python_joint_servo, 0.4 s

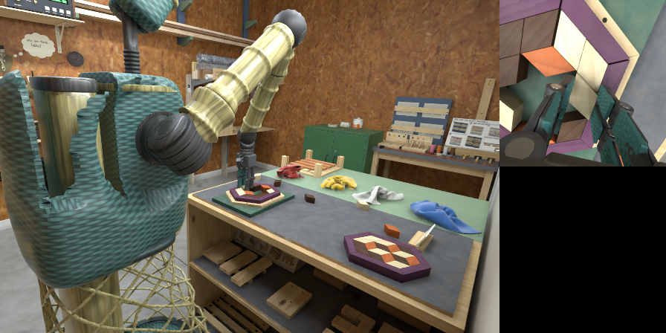R joints 133 3 36 121 -58 -34 74, 563 36 78, 0 -2 -100, -6 100 -2, 34. Torso joints 596. Base. Camera -303 -841 508, 69 68 -27, 71 -70 4
arm.servo_j([2.325, 0.052, 0.635, 2.104, -1.004, -0.598, 1.299])
arm.gripper.move(0.034)
torso.move(0.596)
base.move(0.000, 0.000, 0.000)

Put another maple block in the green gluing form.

arm.servo_j([2.324, 0.052, 0.635, 2.103, -1.004, -0.597, 1.298])
arm.gripper.move(0.050)
